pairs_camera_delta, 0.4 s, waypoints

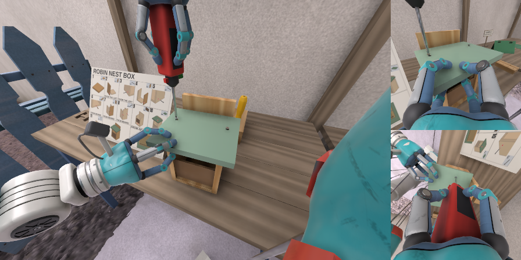R -50 -146 260, 1 79 61, 76 -40 51, 35, tips 0 -25 122, 26 0 122, 0 24 122, -23 0 122. L -57 31 290, 81 -35 47, 42 -20 -88, 17, tips 0 17 121, 19 0 122, 0 -13 123, -13 0 122. Base. Head -42 38. Camera 1249, 0 -79 -62

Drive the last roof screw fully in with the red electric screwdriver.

R: position x=+0 y=+1 z=+1 rotation rx=-0.1 ry=+0.0 rz=-0.1 grip=-15 thumb thumb_x=+0 thumb_y=+38 thumb_z=-30 index index_x=-49 index_y=+0 index_z=-49 middle middle_x=+0 middle_y=-48 middle_z=-49 ring ring_x=+47 ring_y=+0 ring_z=-49 | L: position x=+0 y=+0 z=+0 rotation rx=+0.1 ry=+0.6 rz=-0.5 grip=-15 thumb thumb_x=+0 thumb_y=-35 thumb_z=-32 index index_x=-46 index_y=+0 index_z=-53 middle middle_x=+0 middle_y=+45 middle_z=-58 ring ring_x=+43 ring_y=+0 ring_z=-55 | base forward=+0 left=+0 turn_left=+0.0
